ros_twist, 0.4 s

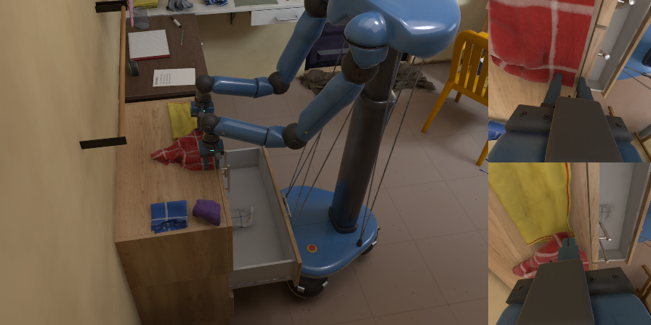R 561 -164 853, 13 0 -99, -99 -1 -13, 1. L 538 36 813, 1 0 -100, -100 -1 -1, 32. Base. Camera 643 1333 2124, -13 -70 -71, -98 17 1

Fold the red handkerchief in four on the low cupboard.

right_twist: {linear: {x: 0.000, y: 0.000, z: 0.000}, angular: {x: 0.00, y: 0.00, z: 0.00}}
right_gripper: {position: 0.001}
left_twist: {linear: {x: -0.002, y: -0.001, z: -0.001}, angular: {x: 0.00, y: 0.01, z: 0.00}}
left_gripper: {position: 0.027}
cmd_vel: {linear: {x: 0.000, y: 0.000}, angular: {z: 0.000}}
